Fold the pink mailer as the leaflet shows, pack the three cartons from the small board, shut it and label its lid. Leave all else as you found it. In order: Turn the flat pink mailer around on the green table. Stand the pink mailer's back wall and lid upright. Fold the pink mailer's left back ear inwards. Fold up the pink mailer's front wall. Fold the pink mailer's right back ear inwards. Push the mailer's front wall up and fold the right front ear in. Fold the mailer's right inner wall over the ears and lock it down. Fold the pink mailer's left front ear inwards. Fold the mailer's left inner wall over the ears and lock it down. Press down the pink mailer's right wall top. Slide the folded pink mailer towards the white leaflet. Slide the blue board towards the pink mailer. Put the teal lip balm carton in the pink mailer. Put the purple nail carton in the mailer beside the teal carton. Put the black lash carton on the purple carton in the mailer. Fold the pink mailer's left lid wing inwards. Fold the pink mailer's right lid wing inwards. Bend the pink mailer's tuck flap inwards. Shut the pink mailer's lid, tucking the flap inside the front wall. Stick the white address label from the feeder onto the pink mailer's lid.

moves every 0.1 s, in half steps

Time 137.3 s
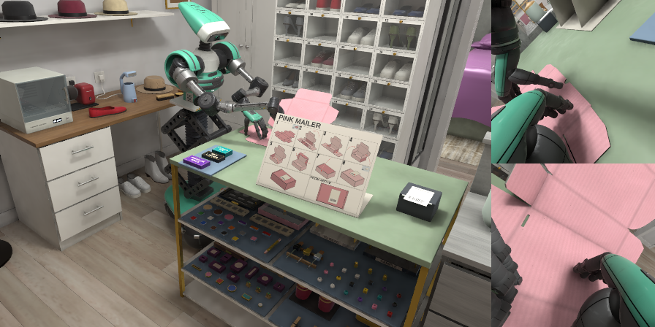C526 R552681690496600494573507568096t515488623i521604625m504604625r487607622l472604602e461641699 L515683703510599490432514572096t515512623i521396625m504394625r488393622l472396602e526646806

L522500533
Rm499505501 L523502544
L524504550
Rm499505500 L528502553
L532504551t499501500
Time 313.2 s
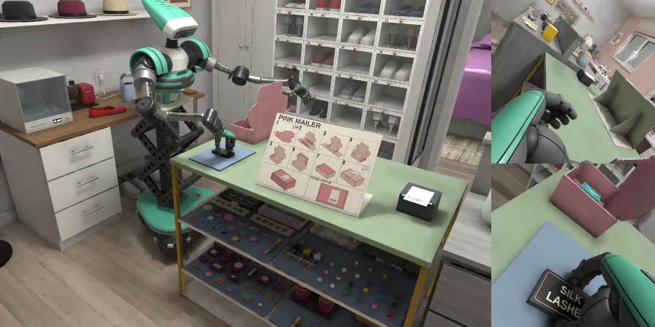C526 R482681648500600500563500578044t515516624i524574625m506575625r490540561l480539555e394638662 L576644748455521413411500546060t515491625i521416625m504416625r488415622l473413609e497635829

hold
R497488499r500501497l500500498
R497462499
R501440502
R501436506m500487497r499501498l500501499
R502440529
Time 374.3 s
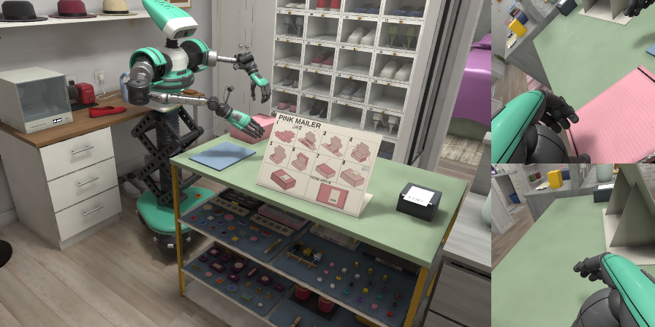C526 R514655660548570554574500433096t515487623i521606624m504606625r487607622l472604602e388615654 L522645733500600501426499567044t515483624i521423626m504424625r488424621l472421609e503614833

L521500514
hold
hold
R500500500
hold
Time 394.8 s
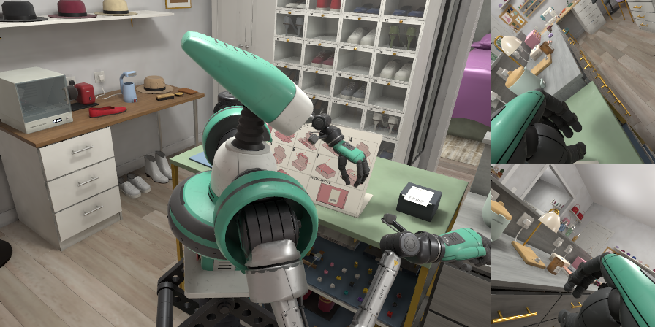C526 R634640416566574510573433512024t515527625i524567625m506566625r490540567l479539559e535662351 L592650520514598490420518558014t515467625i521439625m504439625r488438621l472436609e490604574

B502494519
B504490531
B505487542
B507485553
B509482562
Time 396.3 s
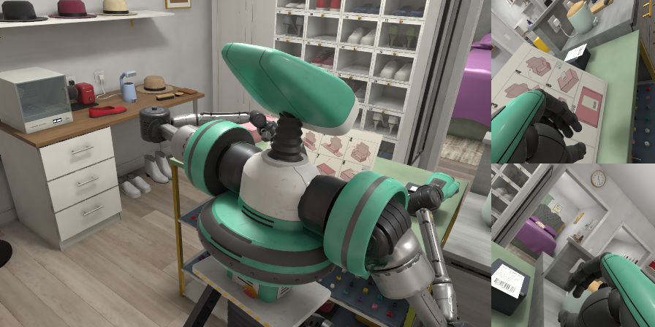C526 R645640490545574550549433555024t515527625i524567625m506566625r490540567l479539559e607662376 L547649544518598501402518495014t515467625i521439625m504439625r488438621l472436609e435604524

B506486545
B504490534
B502493522
B501497511
hold
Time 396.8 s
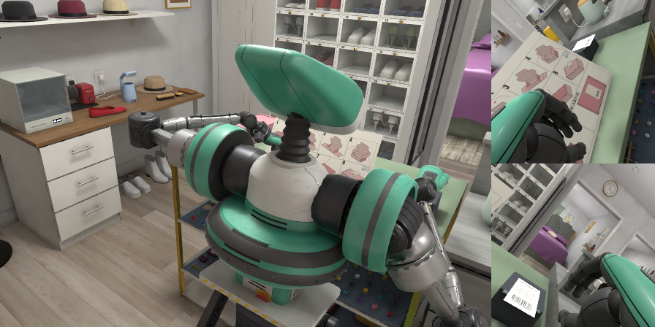C526 R642640499540574554544433560024t515527625i524567625m506566625r490540567l479539559e617662384 L540649544517598503403518486014t515467625i521439625m504439625r488438621l472436609e429604512

hold
hold
hold
R497532529510500493500
R494564557521500484500
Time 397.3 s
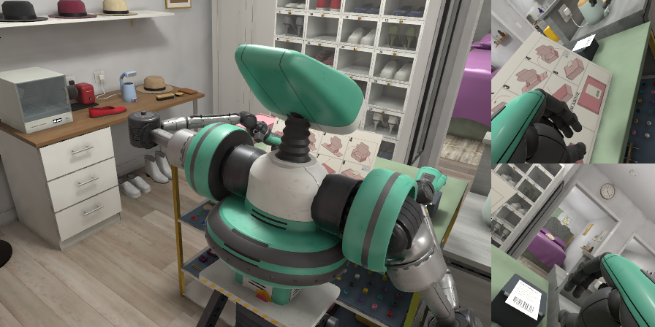C526 R642644503542571557542429557024t515527625i524567625m506566625r490540567l479539559e615663385 L540649544517598503403518486014t515467625i521439625m504439625r488438621l472436609e429604512

R494582566525500480500
R498578556527500479500
R504572537525500480500
R508564523525500480500
R509556518519500485500e369530551
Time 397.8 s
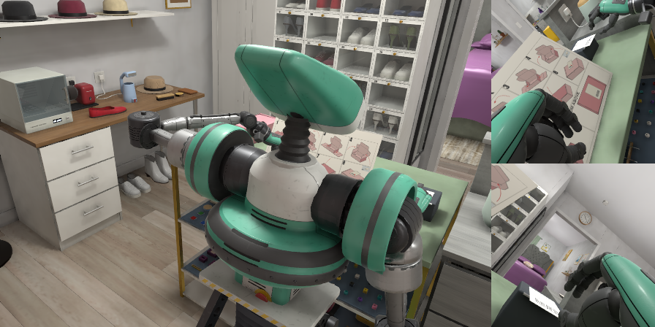C526 R644659514553549569530413539024t515527625i524567625m506566625r490540567l479539559e589676391 L540649544517598503403518486014t515467625i521439625m504439625r488438621l472436609e429604512

R508544519511498492500e402514554
R511526517506500494500e443504546
R514516518504500495500e469500539
R517512520e501500527
R519508524e533498514
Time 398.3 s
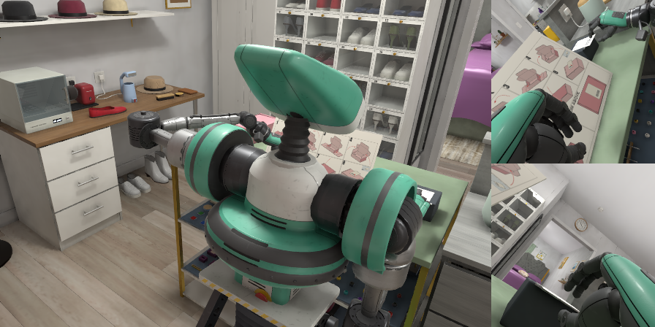C526 R647667520554542573525409534024t515527625i524567625m506566625r490540567l479539559e575678402 L540650544517598503403518486014t515467625i521439625m504439625r488438621l472436609e429604512

R519504524e544498511
R518502522e540496511
R512500514e524498508
R506498506
hold
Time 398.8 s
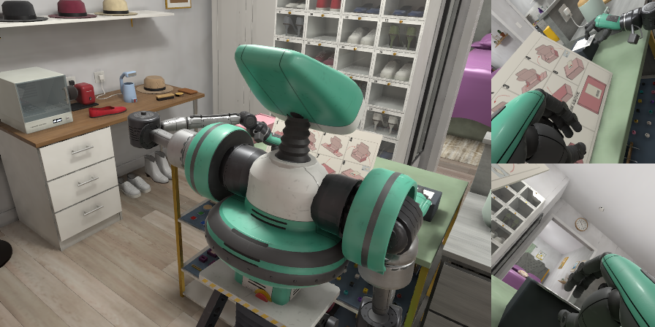C526 R650667524555542572525409534024t515527625i524567625m506566625r490540567l479539559e583677404 L540650544517598503403518486014t515467625i521439625m504439625r488438621l472436609e429604512

hold
Rt500503500i500498500m500498500
R500502500t500506500i500495500m500495500e512498493
Ri500495500
Rt499506500i500494500m500495500
Rt499505500i500494500m500495500
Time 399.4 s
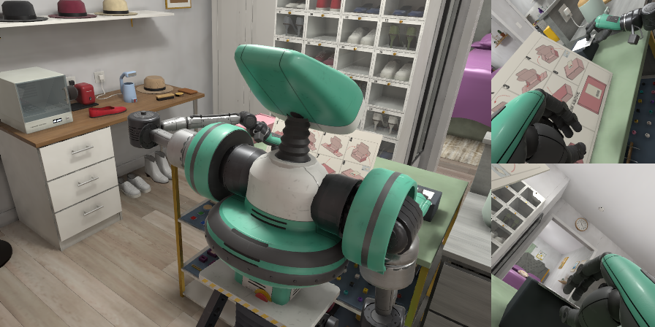C526 R650667524554542572525409534013t515533625i524561626m506561625r490540567l479539559e585677403 L540649544517598503403518486014t515467625i521439625m504439625r488438621l472436609e429604512

Rt500505500i500494500m500495500
Rt500506500i500494500m500495500
Rt500506500i500494500m500495500
Rt500506500i500494500m500495500
R500498500t500505498i499497499m500498499r500500499
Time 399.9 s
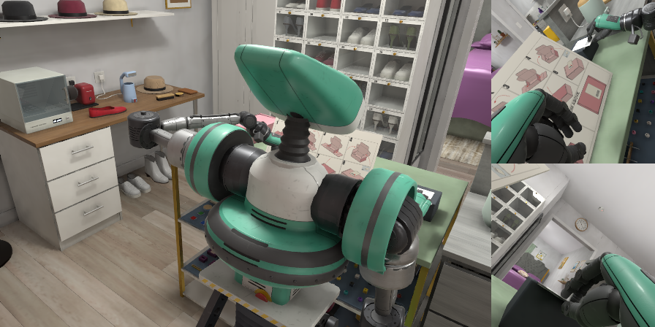C526 R650667524555542572525409534001t515539625i524554626m506555626r490540567l479539559e585677403 L540649544517598503403518486014t515467625i521439625m504439625r488438621l472436609e429604512

R500488500t501513494i498494496m500495496r500500497l500501498e500500500
R500474500t502521490i497491495m500492494l501500497e503500501
R500462500t503521491i498490494m499492495r500500497l501501497e514498497
R499452498i497489495m499491495r500500497l501501498e536494488
R498442496m499490496r500500497l501500498e556488482
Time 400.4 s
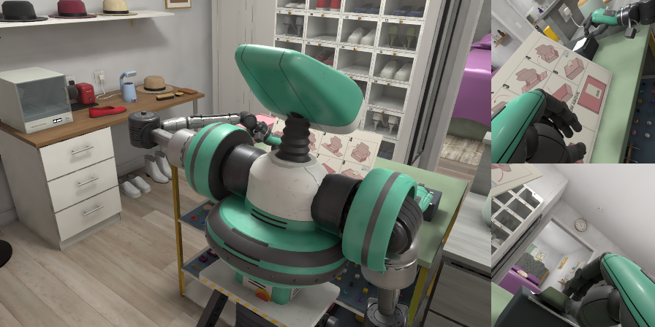C526 R650662524555542572525409534000t515543623i524553625m506553624r490540563l479540556e588676403 L540650545517598503403518486014t515467625i521439625m504439625r488438621l472436609e429604512

R497434495r500500497l500500498e565484482
R494428494r500500497l500500498e564482484
R494426492e561480486
R491432487498496501500m499491495r500501497l500501498e559476483
R487440480497492504500e560470473
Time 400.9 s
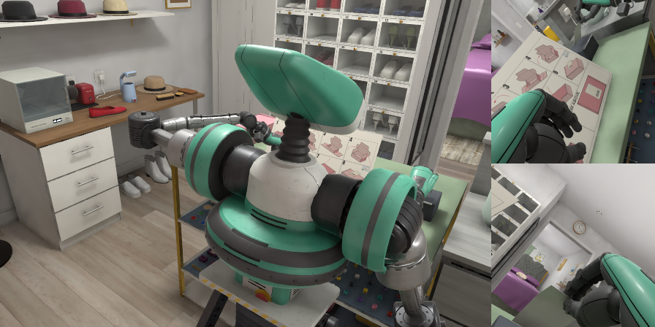C526 R649644523554542572525409534000t515543623i523553625m507553625r490540559l479540553e604672399 L540650544517598503403518486014t515467625i521439625m504439625r488438621l472436609e429604512

R482452462494486506500e569460446
R475456443490480507500r500501499l500501499
R467466425488476507500
R464472419488476507500
R474484446491484505500t502518493r499501499l500500499
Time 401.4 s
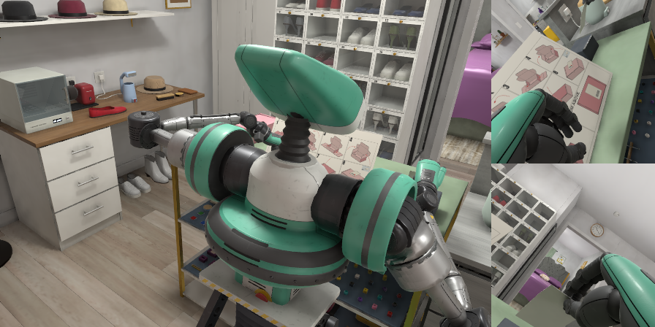C526 R641633507539551576523414546000t515543623i523553625m507553625r490542557l478542551e620657378 L540650544517598503403518486014t515467625i521439625m504439625r488438621l472436609e429604512

R487492480497492504500
hold
hold
hold
hold
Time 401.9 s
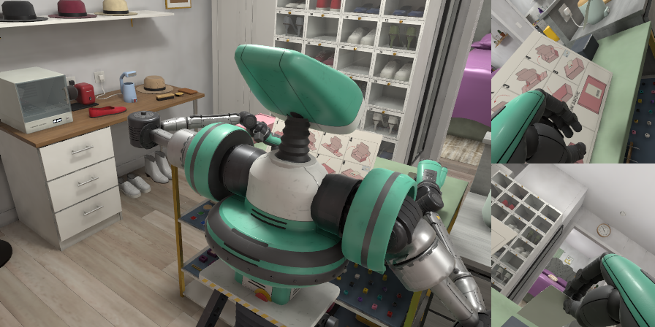C526 R640632505535553577522415548000t515543624i523553625m507553625r490542556l478542551e622654374 L540650544517598503403518486014t515467625i521439625m504439625r488438621l472436609e429604512

hold
R502500499
hold
hold
hold
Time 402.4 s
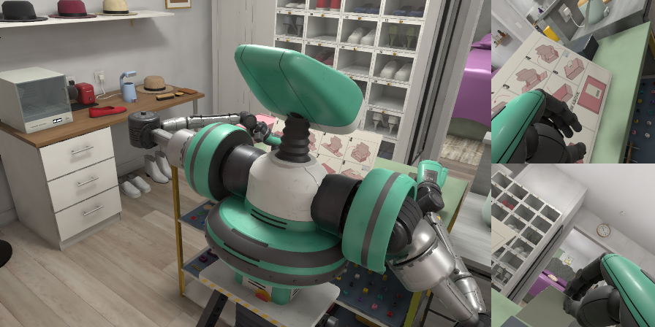C526 R640632504535553577522415548000t515543624i523553625m507553625r490542556l478542551e622654374 L540649544517598503403518486014t515467625i521439625m504439625r488438621l472436609e429604512

hold
B499502495
B498505485
B497508472
B496512461
B495515451
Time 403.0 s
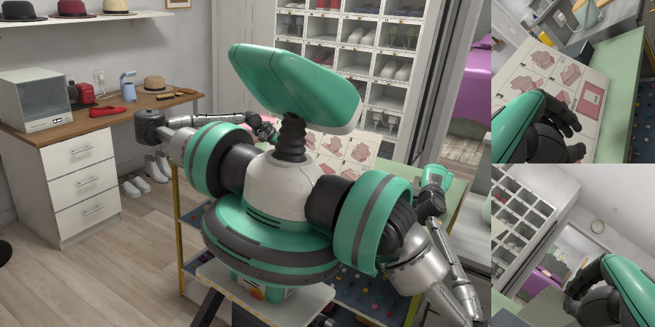C526 R642632497541553574526415546000t515543624i523553625m507553625r490542556l478542551e615654368 L545649544517598501402518493014t515467625i521439625m504439625r488438621l472436609e433604520

B495518442
B494521433
B493523426
B493524422
Rt502517493i499489496m499490495r500501499 B493525419
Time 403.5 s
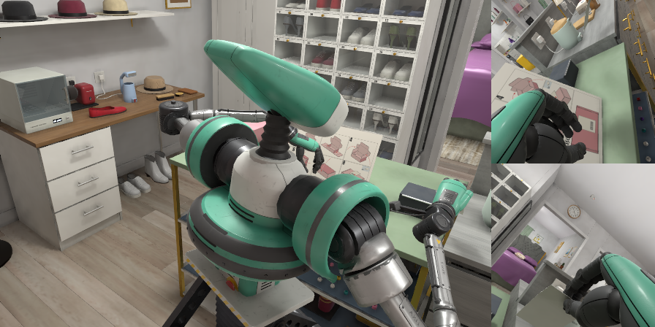C526 R646632470558553562536415539000t515543624i523553625m507553625r490542556l478542551e589654352 L563649539517598497403518517014t515467625i521439625m504439625r488438621l472436609e448604543

B493526417
B493525418
Ri497491496m498490494 B493524421
B493523425
B493522430
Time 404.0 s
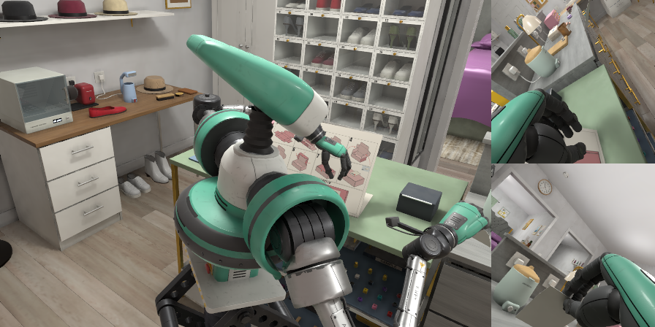C526 R642632439573553543546415527000t515543624i524553625m505553625r490543556l478542550e554654342 L583649529516598492412518544014t515467625i521439625m504439625r488438621l472436609e473604565

B494519438
B495516447
B496513457
B497510468
Ri498490496m500491496 B498507479
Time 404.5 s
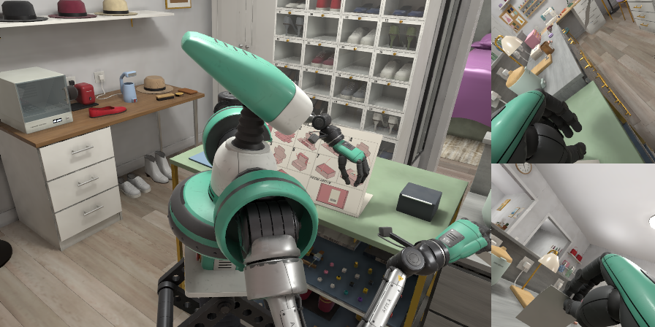C526 R636632421579553530550415519000t514543624i523553625m505553625r490543556l478542550e531654341 L592650520514598490420518558014t515467625i521439625m504439625r488438621l472436609e492604575

B499503490
B498501492
B495502485
B491504472
B488505461
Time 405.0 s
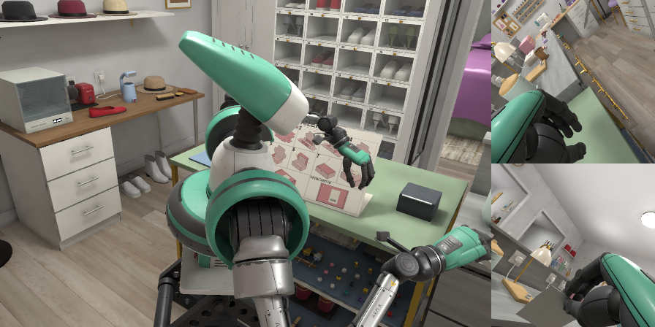C526 R632633413581553525551415515000t514543624i524553625m505553625r490543556l478542550e522654340 L595650515513598489425517563014t515467625i521439625m504439625r488438621l472436609e497604576

B485506451
B482508441
B479509432
B477510426
B476511422
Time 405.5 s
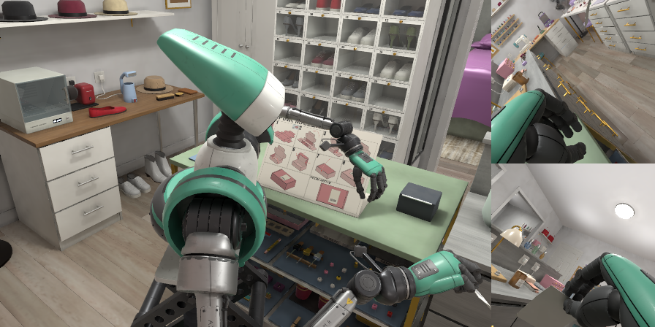C526 R611632388585553506553415504000t514543624i524553625m505553625r490543556l478542550e488654340 L598650495511598486440517578014t515467625i521439625m504439625r488438621l472436609e516604576

B476512419
B476512417
B476512419
B476511422
Rm501490494 B478510427
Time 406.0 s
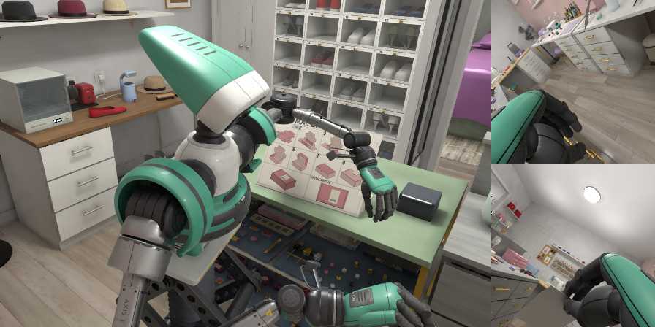C526 R577632363583553482552415488000t514543624i524553625m505553625r490543556l478542550e446654352 L594650469506598484465517592014t515467625i521439625m504439625r488438621l472436609e539604570

B480509433
B482508441
B485506450
B488505461
B492504473
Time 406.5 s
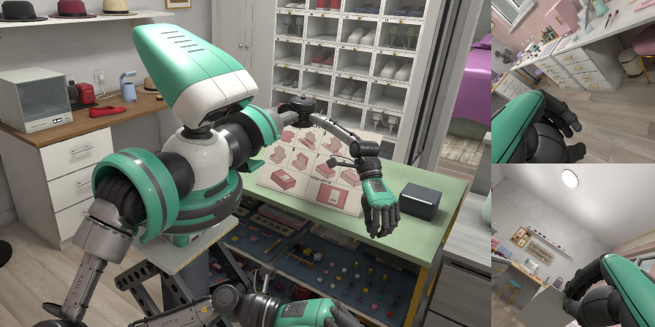C526 R551632352578553467548415479000t515543624i524553625m507553625r490543556l478542550e419654367 L588649453503598483483518597014t515467625i521439625m504439625r488438621l472436609e554604562

B495502485
B497500495
B494500500
B488500501
B480500501
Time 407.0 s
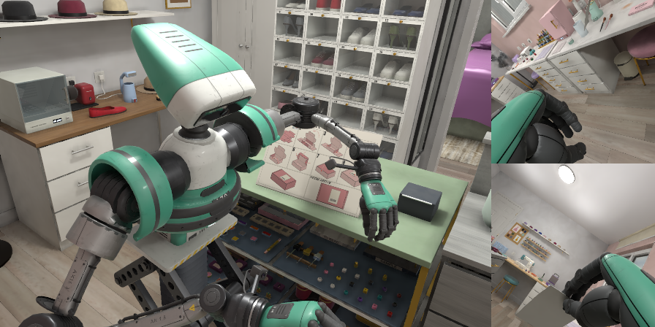C526 R544633351576553464548415477000t515543624i524553625m507553625r490543556l478542550e414654371 L585650450502599483487517598014t515467625i521439625m504439625r488438621l472436609e554604562

B473500501
B466500500
B460500500
B455500500
B449500500
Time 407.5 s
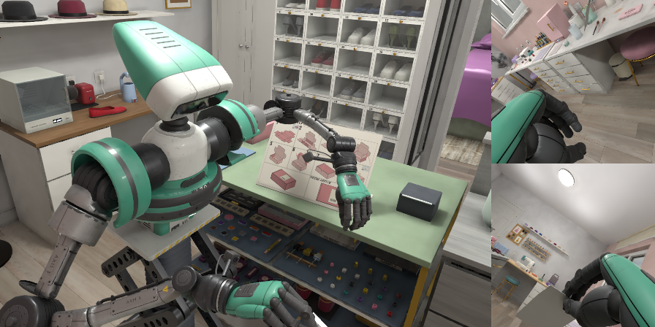C526 R531632361577553464548415477000t515543624i524553625m507553625r490543556l478542550e399654382 L572650461502598483487517598014t515467625i521439625m504439625r488438621l472436609e539604573

B444499500
B439500500
B435500500
B431500500
B429499500
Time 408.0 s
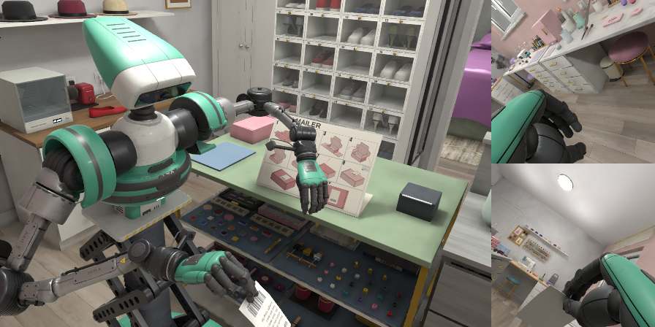C526 R506632379577553464548415477000t515543624i524553625m507553625r490543556l478542550e373654401 L548650479502598483487517598014t515467625i521439625m504439625r488438621l472436609e514604592

B426500500
B424500500
Rt502517493m498489494 B423500500
B424500500
B424500500
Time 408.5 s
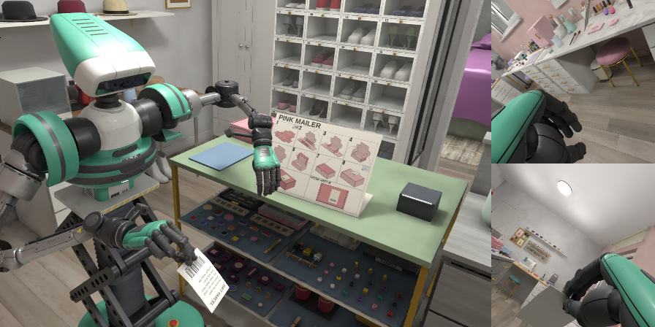C526 R472632406577553464548415477000t515543624i524553625m507552625r490543556l478542550e342654425 L513649505502598483487518598014t515467625i521439625m504439625r488438621l472436609e482604616

B425500499
B426500499
B429500500
B432499500
B436499500
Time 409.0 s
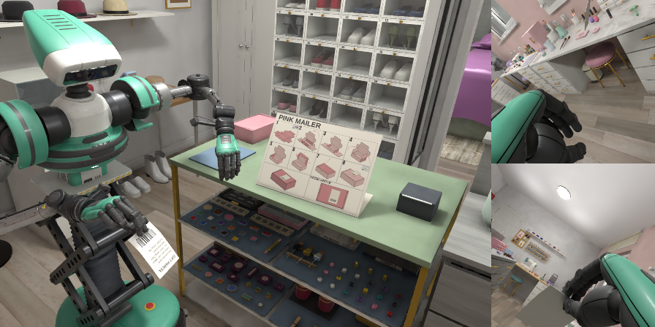C526 R445632426577553464548415477000t515543624i524553625m507552625r490543556l478542550e312654447 L486649526503598483487518598014t515467625i521439625m504439625r488438621l472436609e453604639

B440500500
B444500500
B449500500
B455500500
B461500500
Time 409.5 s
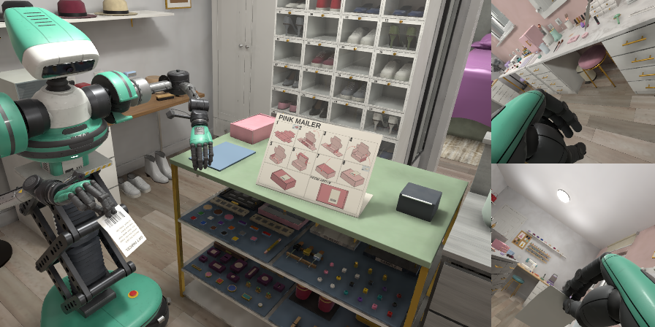C526 R419632445577553463547415477000t515543624i524553625m507552625r490543556l478542550e290654464 L461649545503598482487518598014t515467625i521439625m504439625r488438621l472436609e430604655

B467500500
B474500500
B481500500
B488500500
hold
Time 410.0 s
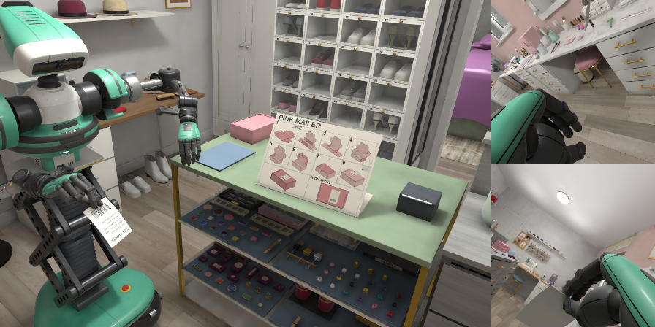C526 R410632453577553463548415477000t515543624i524553625m507552625r490543556l478542550e280654472 L451649552503598482487518598014t515467625i521439625m504439625r488438621l472436609e420604663

B497502500
B495505500
B490510500
B485514500
B480518500
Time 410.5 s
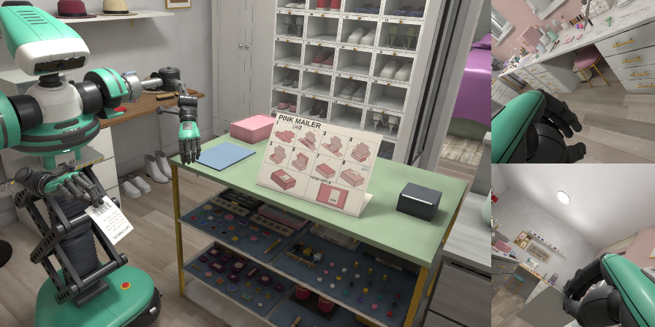C526 R409633457577553464548415477000t515543624i524553625m507552625r490543556l478542550e279654477 L450650557502599483487517598014t515467625i521439625m504439625r488438621l472436609e419604668

B476522500
B473526500
B470528500
B467531500
B464534500
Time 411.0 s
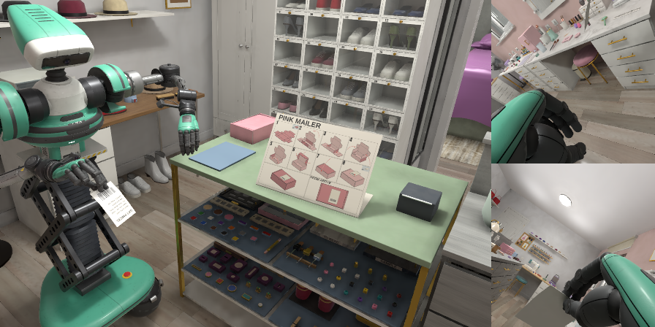C526 R405632477577553464548415477000t515543624i524553625m507552625r490543556l478542550e275654497 L447650577502598483487517598014t515467625i521439625m504439625r488438621l472436609e416604688

B461536500
B460537501
B459538501
B458539500
B458539500
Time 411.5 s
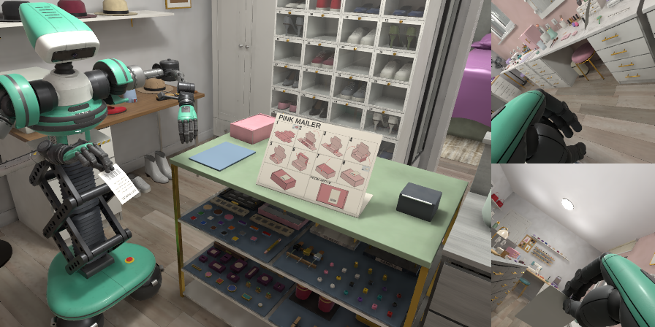C526 R401632505577553464548415477000t515543624i524553625m507552625r490543556l478542550e271654525 L442650605502598483487518598014t515467625i521439625m504439625r488438621l472436609e411604716

B459539500
B459538500
Rt503516494 B460536500
B463534500
B466532500
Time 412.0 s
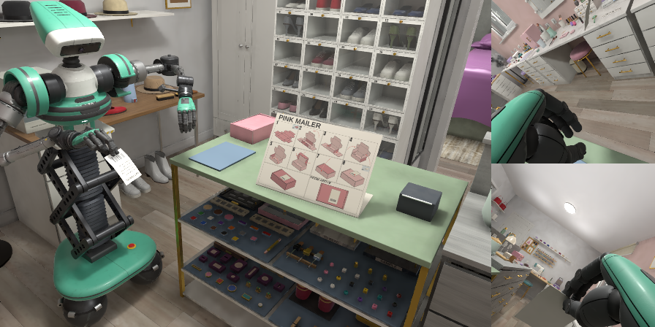C526 R395632534577553464548415477000t515542624i524553625m507552625r490543556l478542550e266654553 L437649633502598482487518598014t515467625i521439625m504439625r488438621l472436609e406604744

B468530500
B471527501
B475523500
B479519500
B483515500
